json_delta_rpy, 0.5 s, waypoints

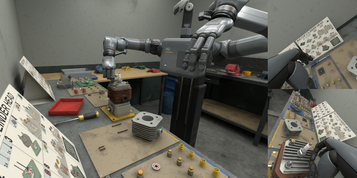R 573 -79 180, -1 -1 -100, 60 80 -2, 0, tips 17 35 106, 25 56 108, 6 44 64, -13 41 57. L 539 371 326, 0 0 -100, -100 0 0, 96, tips 17 13 122, 29 -106 123, 6 -107 125, -18 -107 121. Base. Camera 976 585 379, -62 -73 -29, -77 64 4

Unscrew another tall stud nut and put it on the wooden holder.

{"right": {"position": {"x": 1.6, "y": 3.4, "z": 0.3}, "rotation": {"roll": 0.4, "pitch": -0.1, "yaw": 34.8}, "thumb": {"thumb_x": 1.5, "thumb_y": 7.7, "thumb_z": -2.7}, "index": {"index_x": -1.0, "index_y": -8.7, "index_z": -4.0}, "middle": {"middle_x": 0.0, "middle_y": 0.4, "middle_z": -0.6}, "ring": {"ring_x": 0.0, "ring_y": 0.6, "ring_z": -0.6}}, "left": {"position": {"x": 0.5, "y": -0.2, "z": -0.3}, "rotation": {"roll": 0.0, "pitch": -0.1, "yaw": 0.0}, "thumb": {"thumb_x": -0.1, "thumb_y": -0.1, "thumb_z": 0.0}, "index": {"index_x": 0.0, "index_y": 0.1, "index_z": 0.0}, "middle": {"middle_x": 0.0, "middle_y": 0.1, "middle_z": 0.0}, "ring": {"ring_x": 0.0, "ring_y": -0.1, "ring_z": 0.0}}, "base": {"forward": -0.1, "left": 0.0, "turn_left": 0.0}}
